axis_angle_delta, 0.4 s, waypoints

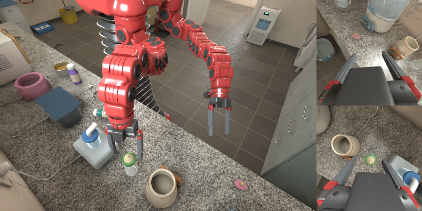R 495 -610 194, 16 -19 -97, -89 -45 -6, 80. L 703 -308 152, 45 -60 -66, -54 -77 33, 80. Camera 705 -738 703, -38 53 -76, 79 61 3

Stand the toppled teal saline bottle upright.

right position: 0.0 -0.1 0.0; rotation: -0.16 0.19 0.97 47.7; gripper: 8.0
left position: 1.2 11.5 1.3; rotation: 0.47 0.79 0.40 17.5
